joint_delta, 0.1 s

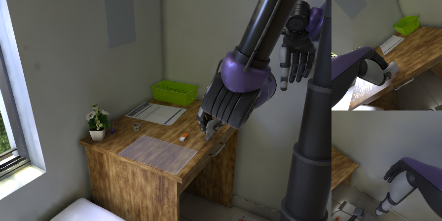R joints -39 0 -30 141 -57 -112 96, 204 -329 1017, 0 0 -100, 3 -100 0, 118, tips 16 -21 214, 37 123 219, 7 123 219, -22 124 213, -48 128 191. L joints 20 8 -88 90 -27 -80 93, 447 -99 809, 15 -3 -99, -99 1 -15, 0, tips 30 -79 212, 37 -105 220, 7 -103 220, -22 -102 213, -49 -106 191. Torso joints 806. Camera -24 1036 1445, 50 -76 -41, -84 -54 -2

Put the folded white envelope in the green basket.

Rt500500500i500501500m500500500l500500500 L512499500512498492488500t501492497i500504499m500501500r500499501l500500500
